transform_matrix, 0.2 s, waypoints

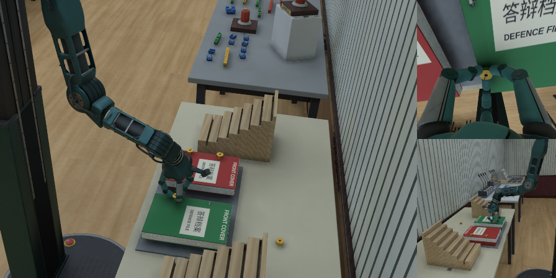R 422 -46 816, 0 0 -100, -63 -77 0, 17, tips 0 -17 150, 13 8 151, -16 9 151. Base. Camera 655 -1265 1900, -10 82 -57, 99 16 6
matrix: 0.774 -0.633 -0.004 0.422 -0.633 -0.774 0.003 -0.046 -0.005 0.001 -1.000 0.816; gripper: 0.017; thumb: 0.000 -0.017 0.150; index: 0.013 0.008 0.151; middle: -0.016 0.009 0.151
base: 0.000 0.000 0.000

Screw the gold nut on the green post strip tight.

matrix: 0.609 -0.793 -0.005 0.421 -0.793 -0.609 0.003 -0.045 -0.005 0.002 -1.000 0.817; gripper: 0.013; thumb: 0.000 0.006 0.136; index: -0.017 -0.009 0.126; middle: 0.017 -0.009 0.127
base: 0.000 0.000 -0.001
